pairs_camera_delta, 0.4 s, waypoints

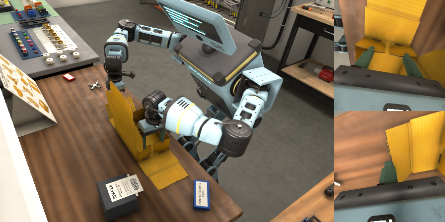R -254 -59 1369, -5 77 63, 52 56 -64, 0. L -58 129 1109, -6 78 62, -85 28 -44, 73. Base. Camera 1688, 5 -77 -63

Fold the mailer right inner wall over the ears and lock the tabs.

R: position x=+15 y=-13 z=-39 rotation rx=+0.0 ry=+0.2 rz=-0.2 grip=+42 | L: position x=+0 y=+11 z=+8 rotation rx=+0.3 ry=+0.6 rz=-0.6 grip=+1 | base forward=+0 left=+0 turn_left=+0.0
